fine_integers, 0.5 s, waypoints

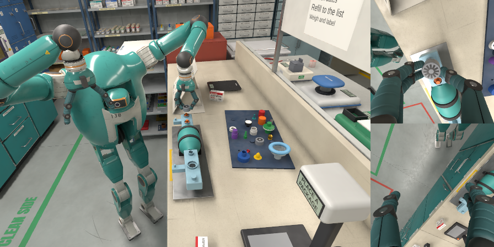R 384 -214 324, 0 0 -100, 0 100 0, 126, tips 0 -75 146, 12 74 147, -12 74 147. L 328 250 143, -1 2 -100, 87 49 0, 29, tips 0 23 145, 12 -23 147, -12 -23 146. Base. Camera 1110 -392 694, -66 52 -54, 65 76 -5
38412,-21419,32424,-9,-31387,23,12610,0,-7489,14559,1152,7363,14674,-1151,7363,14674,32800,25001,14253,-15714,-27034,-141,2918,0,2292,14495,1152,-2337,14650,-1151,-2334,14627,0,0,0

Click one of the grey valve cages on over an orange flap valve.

38399,-21397,32435,-11,-31388,17,12610,0,-7487,14560,1151,7360,14675,-1152,7360,14675,32659,24596,13873,-15726,-27040,-68,1464,0,752,13959,1151,-968,14250,-1151,-1063,14244,3,2,0
